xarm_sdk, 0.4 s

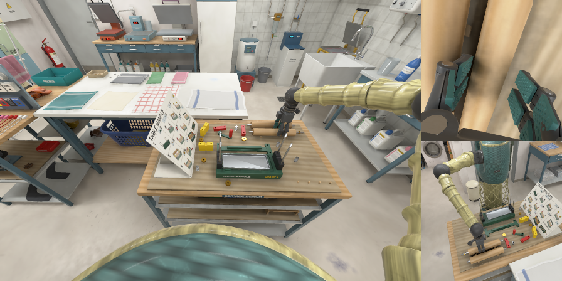R 905 -285 62, 0 0 -100, -99 -14 0, 63. Base. Camera 130 14 684, 69 12 -71, 18 -98 0
arm.set_servo_cartesian([904.9, -285.2, 62.3, 179.8, -0.2, -81.7])
arm.set_gripper_position(482)
base.move(0.0, 0.0, 0.0)

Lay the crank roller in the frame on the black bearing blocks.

arm.set_servo_cartesian([901.3, -262.0, 40.1, 179.9, -0.1, -81.7])
base.move(-0.1, 0.0, 0.0)
